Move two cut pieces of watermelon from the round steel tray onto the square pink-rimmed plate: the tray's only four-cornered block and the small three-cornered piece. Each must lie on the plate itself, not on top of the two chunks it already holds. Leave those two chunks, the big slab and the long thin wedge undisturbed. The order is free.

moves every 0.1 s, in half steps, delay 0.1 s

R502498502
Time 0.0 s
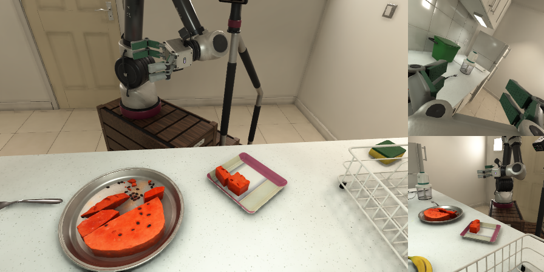C536 R458559410416507446446480582112

R503502495500498498500
R506508481501494494500
R511516459504490489500
R517522438505484485500
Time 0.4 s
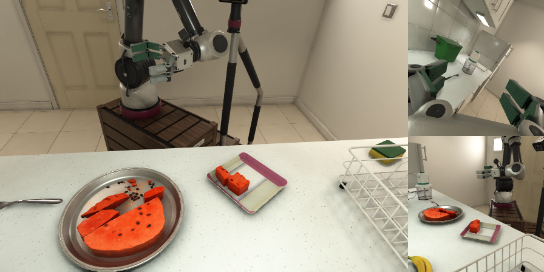C536 R459561407418510444443481580112

R524528423506478481500
R528530414508472479500
R531530408510470480500
R533528409510468480500
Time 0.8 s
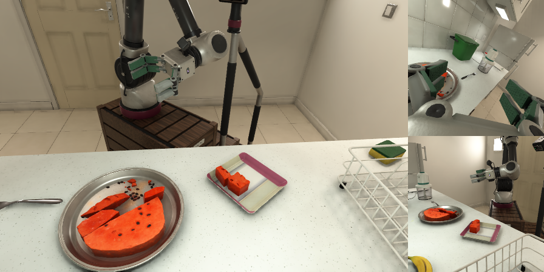C536 R464567390429523434430485570112

R534524413510466482500
R531522419510464484500
R530522425511464486500
R529520428513464486500
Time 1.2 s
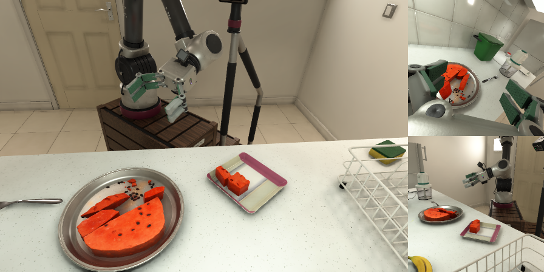C536 R471574370451538422414489549112

R528520436515464489500
R524518442514464493500
R519520449515464495500
R515522456517464495500
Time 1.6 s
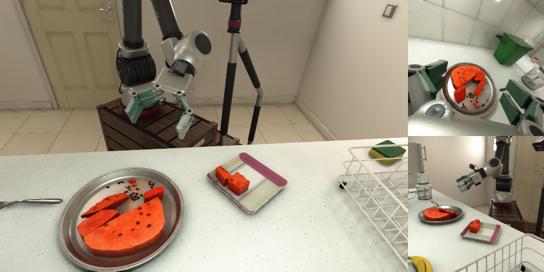C536 R475578358470548417405490529112

R509522467517466495500
R505524475517466497500
R500526482518468500500
R494528491522468503500
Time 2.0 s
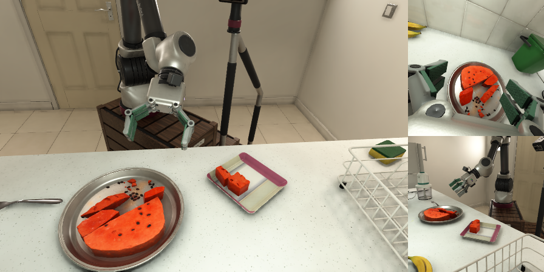C536 R477585351490559420401490505112

R488526498522470503500
R485524503520474502500
R485520505514482503500
R488514508510488502500
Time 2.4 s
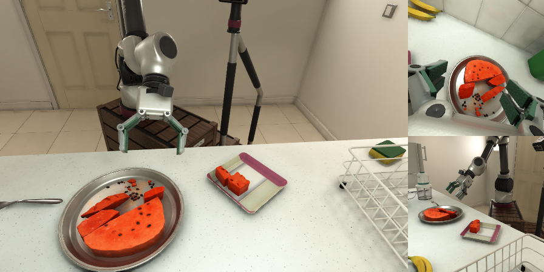C536 R474591351503570428402488484112

R494506507506494501500
R497500504
hold
hold
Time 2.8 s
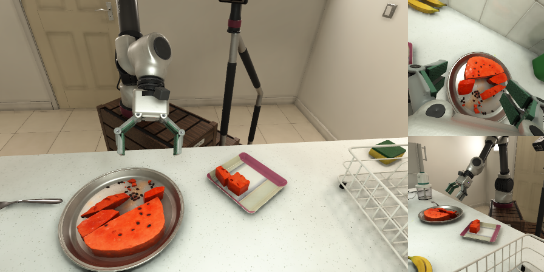C536 R473592351505572431403488480112

hold
hold
R502496502
R504494503
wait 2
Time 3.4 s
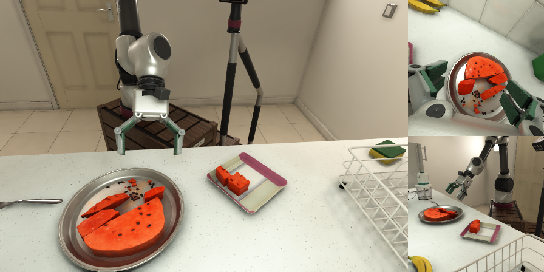C536 R473592351505572431403488480112

R500500502500500500460
R502510498502500500460
R503526495504500503460
R506546489504500503500
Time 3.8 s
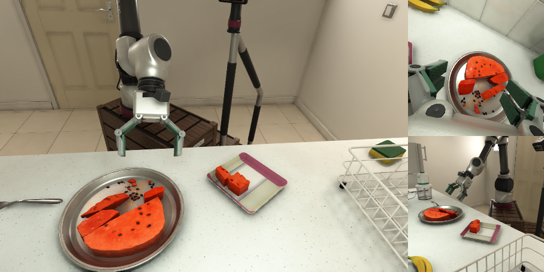C536 R473594351505573432403488480110

R507560485505500503460
R507560485507502506500
R506550489507502506500
R504540493
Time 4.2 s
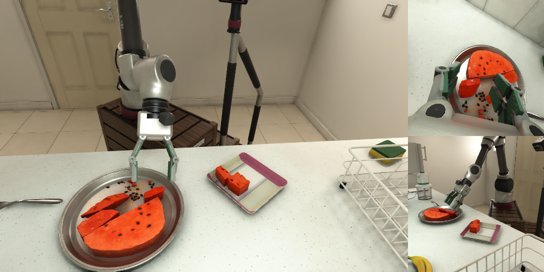C536 R474606348502576435403486480072

R501534494502500502500
R503528496
R502524498
R500516498
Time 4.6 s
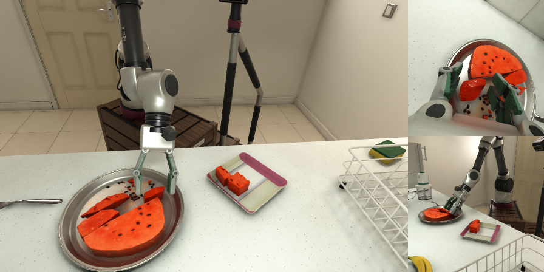C536 R475614346501577436403484480064

R500510500
R500502500
hold
hold
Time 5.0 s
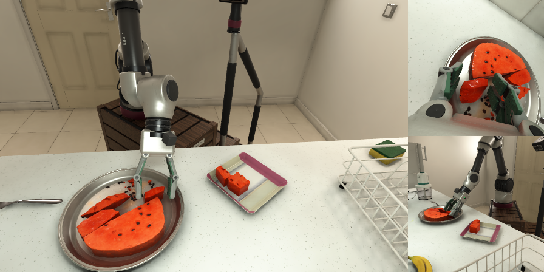C536 R475616346501577436403484480064

R502498502
R502498502500500500473
hold
hold
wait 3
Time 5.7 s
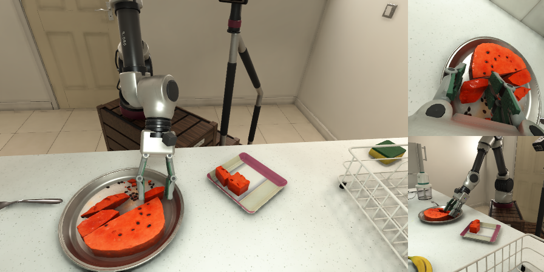C536 R475616346501577436403484480047

hold
hold
hold
R502490502
R502480502
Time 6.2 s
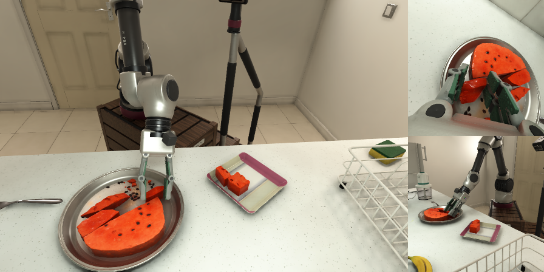C536 R475616346500577436403484480044

R500468502
R499462504
R501456504
R505450507498500500500
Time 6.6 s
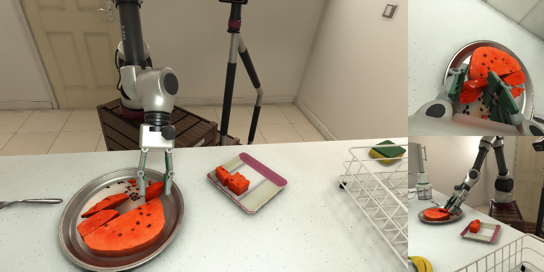C536 R475611346501577436403485480043

R525442517495498497500
R547436528491494494500
R569446541491490494500
R582464550493490494500
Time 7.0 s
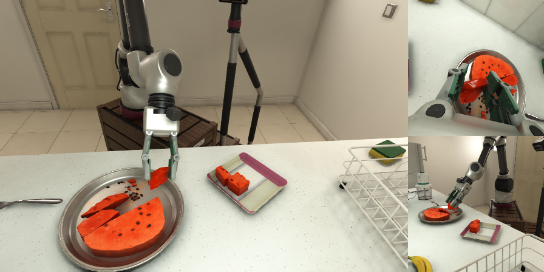C536 R480600349504575434403486479043

R589478553495490497500
R591488554496492499500
R591494554500492500500
R589496553502492502500
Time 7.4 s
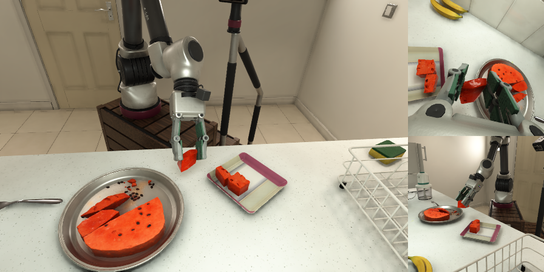C536 R497595359510572431405487473043

R587500553504492503500
R587502553505494503500
R587506553507494504500
R587508553507494504500
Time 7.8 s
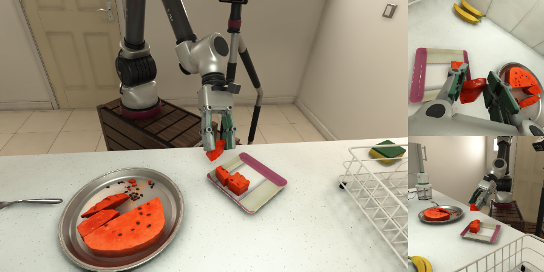C536 R516595370512573433406486468043

R578510547504494503500
R567510541502496502500
R547508530
R530504521500498500500
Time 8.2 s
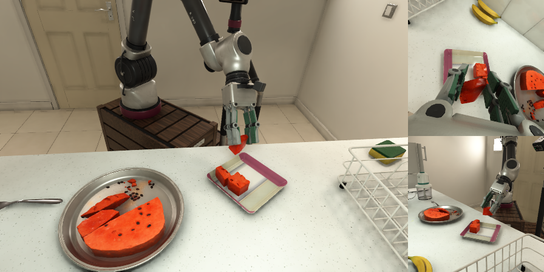C536 R532598379512576436408484464043

R514500511
R505498505
hold
hold
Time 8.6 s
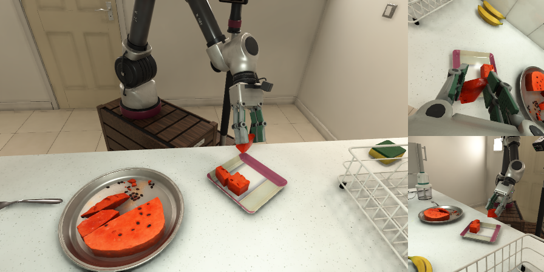C536 R536599382512576436408484464043

hold
hold
hold
hold
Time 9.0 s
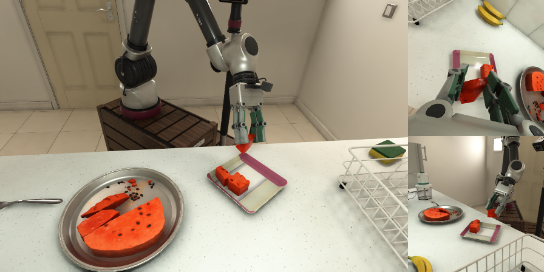C536 R536599381513576436408484464043

R497502493500498500500
R495510483
R497518475498498498500
R497520475498496498500
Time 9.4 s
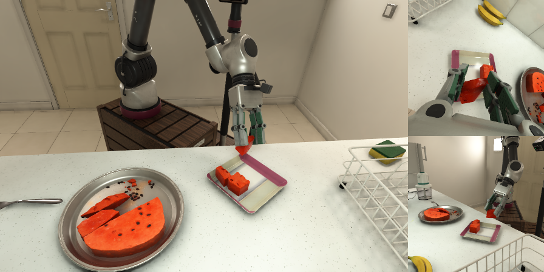C536 R536600380513576436409484463043

R497532477
R496540481504498501500
R498542489504498503500
R500536498
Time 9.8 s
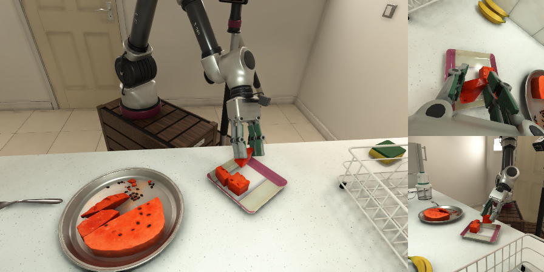C536 R535607374515576437409485461043

R500528502
R500522502
R500514502
R501510504
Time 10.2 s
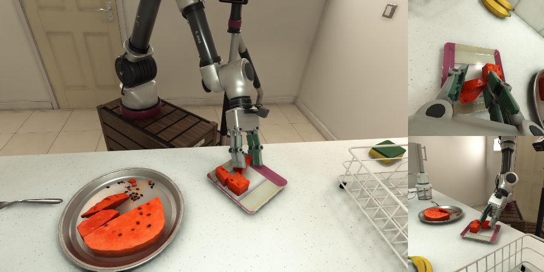C536 R535614373514577438410485460043

hold
hold
hold
R500498502500500500540
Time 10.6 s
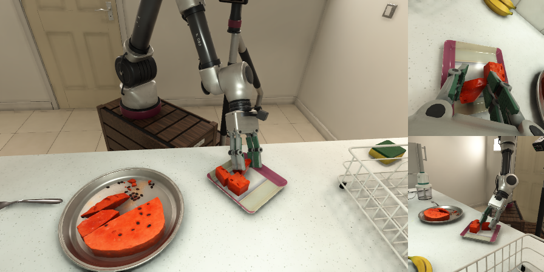C536 R535616374514577438410484460043

R500498502500500500540
R500498502500500500540
R500498502500500500540
R500498502500500500540
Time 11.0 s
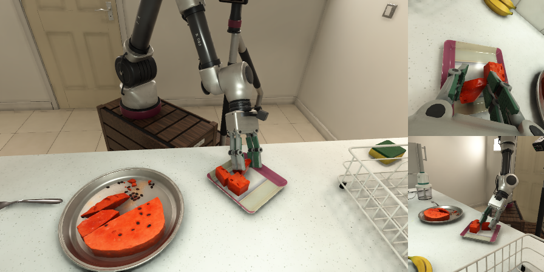C536 R535616374514577438410484460044

R502496502500500498531
hold
R500496502500500500500
hold
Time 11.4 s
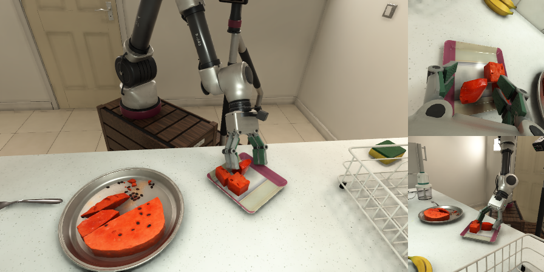C536 R535616374515577438409485460091

hold
hold
hold
R499486504
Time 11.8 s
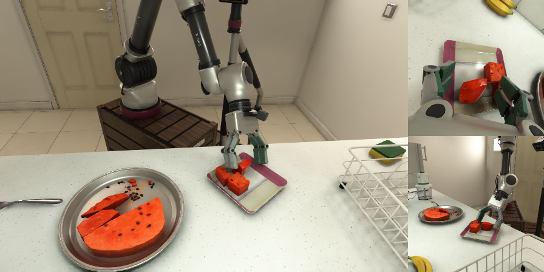C536 R535616374514577438410485460091

R499474504
R499460504
R496448501
R477434493498498498500
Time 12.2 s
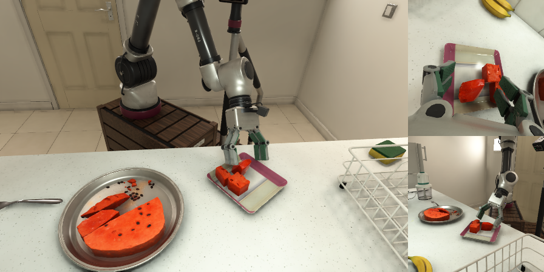C536 R535612374515577438410485460091

R453428482496496497500
R425440468497494495500
R411458459499492496500
R401478455502492498500
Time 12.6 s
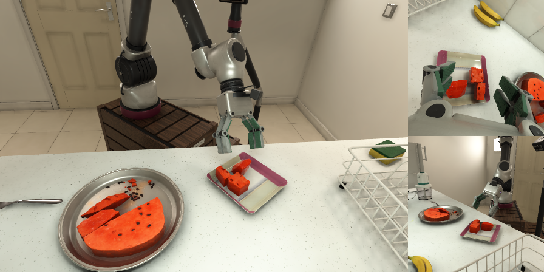C536 R526599369518576437410487458091

R399488454506492501500
R397496454508492502500
R401496457508492500500
R418498464506492499500
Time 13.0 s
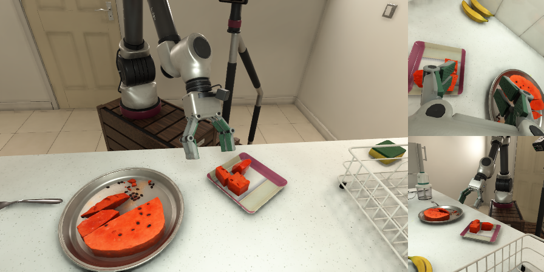C536 R505596359523578442413489451091

R436500474504494499500
R446502476502494498500
R442500474501492496500
R423500466499490494500
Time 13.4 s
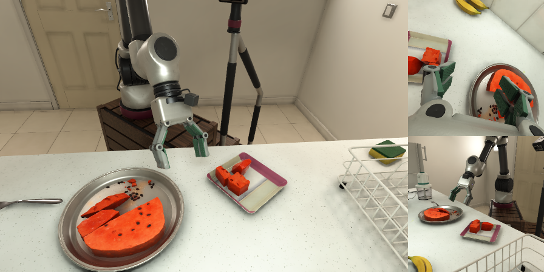C536 R490596353527580447416493446091

R406498460498490491500
R399498454494490491500
R399500454492490490500
R400502452489492492500
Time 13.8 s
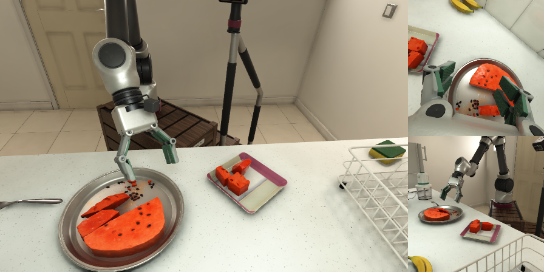C536 R472596344537577448421498439091

R401502455491494494500
R412502459495496497500
R425504466496496499500
R448502475498498500500
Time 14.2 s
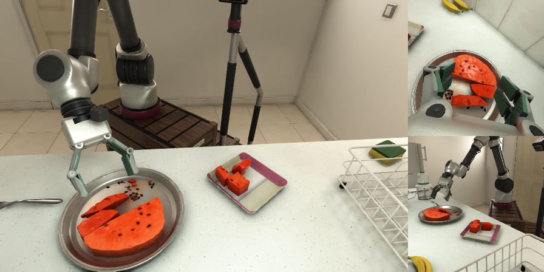C536 R452597335544572447424499435091

R466500485
R487498495500500500500
hold
hold
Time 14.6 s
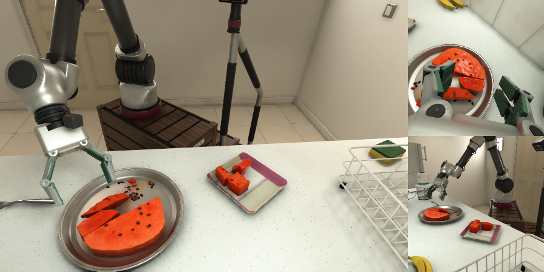C536 R444598331545572447425499434091

R500496502
hold
R502500500500500500510
R507508495
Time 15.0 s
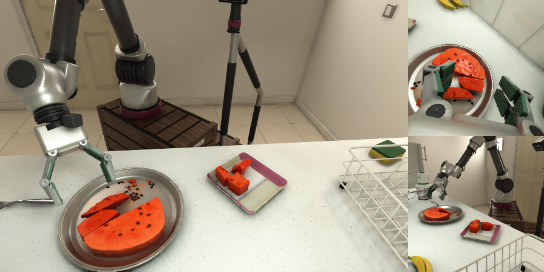C536 R443598331545572447425498434091

R512518492
R512522490
R512524490
R512524490500502500500
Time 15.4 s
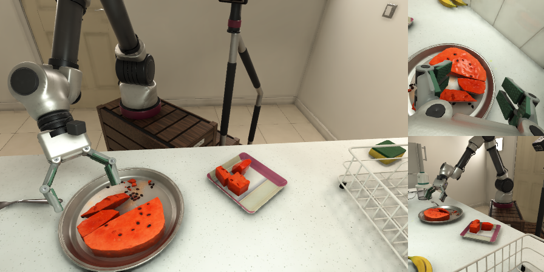C536 R445602329545572447425499434101

R512526490
R512526492502500500500
R509528494504500501500
R507528495
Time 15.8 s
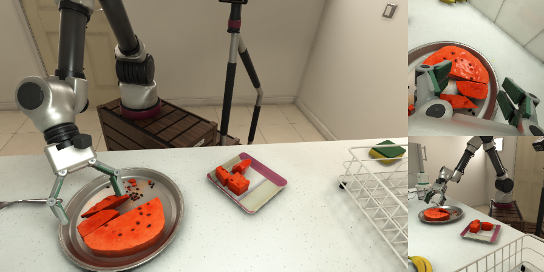C536 R448608326545572448425499434101

R507528495
R505528497
R504526499
R502518498
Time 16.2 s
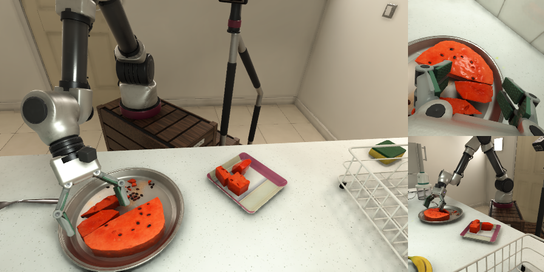C536 R449614325545573448425500434101

R502512500
R502502500500500500500
R502498502
hold
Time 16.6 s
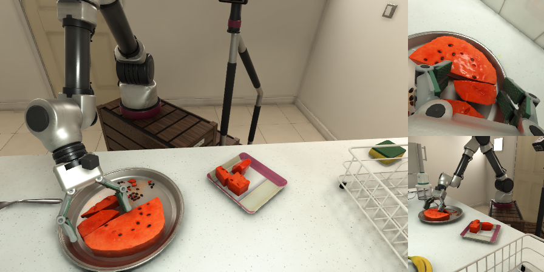C536 R449618325545573448425500434101

hold
R500498502500500500472
hold
hold
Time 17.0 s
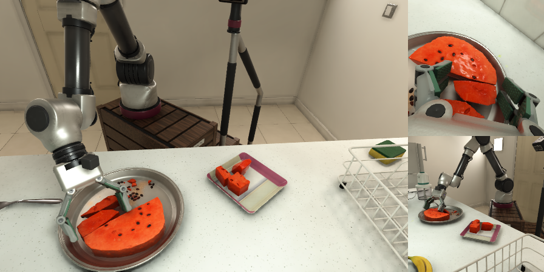C536 R449618325545573448425500434101

hold
hold
hold
hold
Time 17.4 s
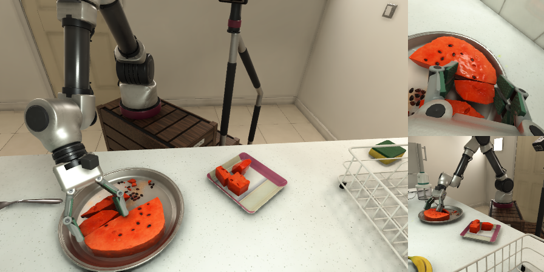C536 R449617325545573448425500434080

hold
R502486502
R502472502
R502450500
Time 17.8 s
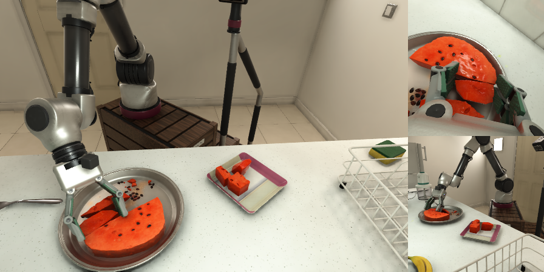C536 R449617325545573449425500434078

R505438503
R524428513498496500500
R546426522496490499500
R573440534496486499500
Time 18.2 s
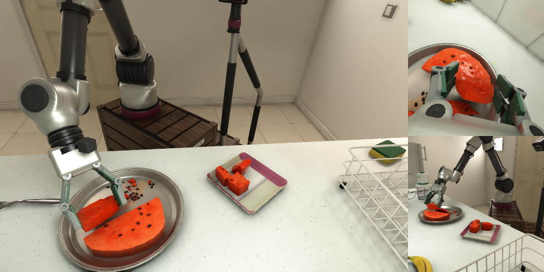C536 R451606325545573448425500434078

R589460541495484497500
R599478545495482497500
R600488548496480499500
R600494548498478500500
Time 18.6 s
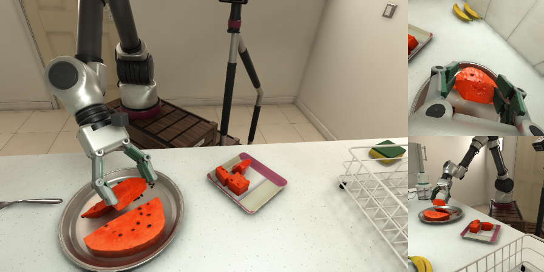C536 R468597333551571451432498426078

R600496548500476500500
R601496546502476500500
R600496548502474500500
R600498548502474498500
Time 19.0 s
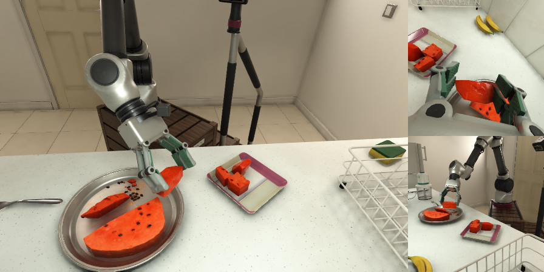C536 R489596342558571460445497416078

R600498548502474498500
R600500548502476500500
R600504548502476500500
R600508548502478500500
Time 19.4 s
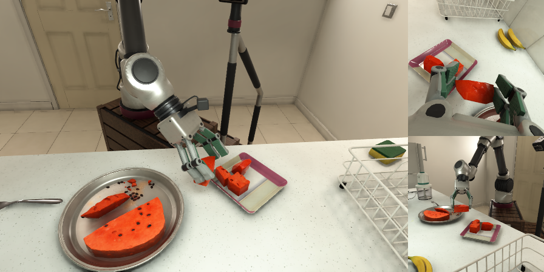C536 R510597352563572471461498408078

R597510545504480501500
R588510541502484500500
R574512536500486500500
R554508528
